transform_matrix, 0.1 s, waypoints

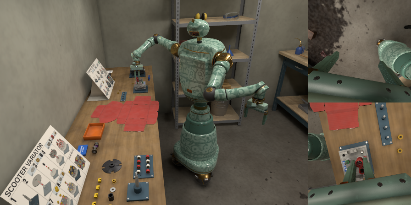R 352 -469 124, 17 22 -96, 82 -57 1, 19. L 154 573 83, 0 0 -100, 0 -100 0, 110. Base. Camera 1354 1135 832, -53 -72 -46, -79 61 -4
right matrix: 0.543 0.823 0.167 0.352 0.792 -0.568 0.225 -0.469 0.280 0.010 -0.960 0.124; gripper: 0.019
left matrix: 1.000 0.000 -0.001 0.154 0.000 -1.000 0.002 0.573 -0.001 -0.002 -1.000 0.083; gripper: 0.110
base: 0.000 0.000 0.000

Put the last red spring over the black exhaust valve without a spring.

right matrix: 0.552 0.816 0.171 0.353 0.787 -0.577 0.218 -0.469 0.277 0.014 -0.961 0.121; gripper: 0.000
left matrix: 1.000 0.000 -0.001 0.155 0.000 -1.000 0.002 0.573 -0.001 -0.002 -1.000 0.083
base: -0.001 0.000 -0.001
